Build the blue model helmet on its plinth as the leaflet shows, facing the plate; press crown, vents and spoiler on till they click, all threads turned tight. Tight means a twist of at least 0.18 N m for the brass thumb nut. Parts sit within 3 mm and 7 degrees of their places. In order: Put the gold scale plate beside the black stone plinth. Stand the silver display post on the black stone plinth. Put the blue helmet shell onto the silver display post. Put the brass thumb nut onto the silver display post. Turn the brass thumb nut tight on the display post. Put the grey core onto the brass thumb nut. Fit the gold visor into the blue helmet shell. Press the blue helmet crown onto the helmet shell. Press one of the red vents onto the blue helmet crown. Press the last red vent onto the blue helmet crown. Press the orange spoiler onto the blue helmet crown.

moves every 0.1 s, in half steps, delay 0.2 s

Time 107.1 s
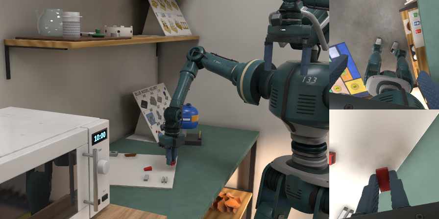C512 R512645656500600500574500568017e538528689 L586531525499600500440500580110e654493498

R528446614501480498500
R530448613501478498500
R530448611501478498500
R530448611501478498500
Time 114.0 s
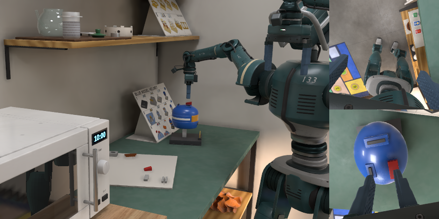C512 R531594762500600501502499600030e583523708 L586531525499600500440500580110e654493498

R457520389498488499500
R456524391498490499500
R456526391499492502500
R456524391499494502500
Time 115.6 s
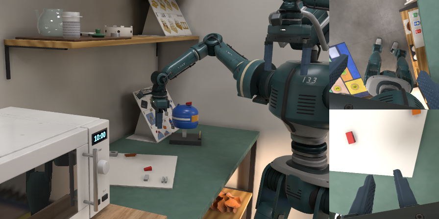C512 R493614664500600501474499597030e548527697 L586531525499600500440500580110e654493498

R474574439
R482586461
R490592481
R496576491
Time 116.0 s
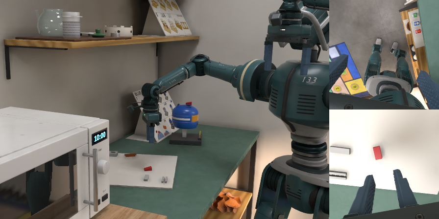C512 R486628647500600500472500596030e539557696 L586531525499600500440500580110e654493498

R500556496
R500530500
hold
hold
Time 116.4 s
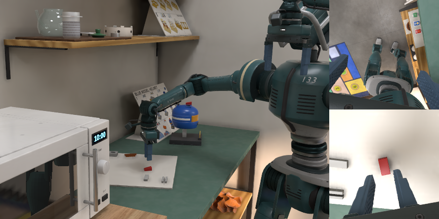C512 R485643645500600500472500596030e539568694 L586531525499600500440500580110e654493498

R497514501498500499506
R497528501
R497534501
R499532502500502500500
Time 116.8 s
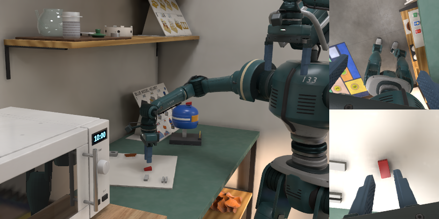C512 R485646645500600500472500596036e539571693 L586531525499600500440500580110e654493498

R500528500
R500520500
R499510497
hold
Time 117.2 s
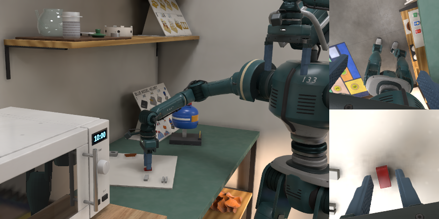C512 R485652646500600499473501596036e539575692 L586531525499600500440500580110e654493498

R500500500
hold
R502500501500500500464
R502502501
R502504501
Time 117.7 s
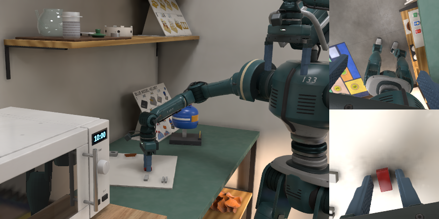C512 R485653645500600499473501596036e539575692 L586531525499600500440500580110e654493498

hold
hold
hold
R503500504
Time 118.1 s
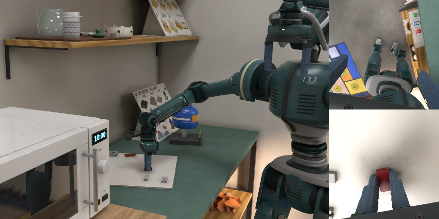C512 R485654645500600499473501596017e540575692 L586531525499600500440500580110e654493498

R509492518
R515482535502504501500
R522470552500506500500
R531462566498506499500e494342506
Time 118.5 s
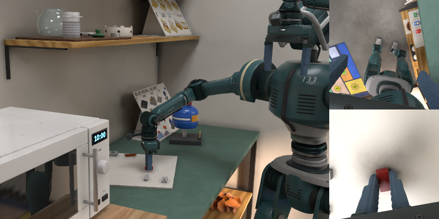C512 R487652650500600500474500597017e540568695 L586531525499600500440500580110e654493498

R538454579498506499500e493324483
R541448594500510500500
R543446602501512498500
R546446606501512498500
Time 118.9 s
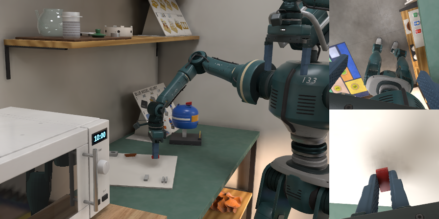C512 R495642667500600500480500598017e540533693 L586531525499600500440500580110e654493498

R547446604500510500500
R546446601500510500500
R547448600499510497500
R547448604499510497500
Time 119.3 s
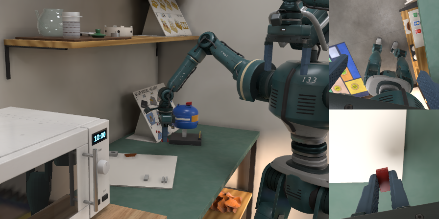C512 R505630691499600500488500599017e553517694 L586531525499600500440500580110e654493498

R545448603501510498500
R547446604501510498500
R548446602500510500500
R546448601500512500500
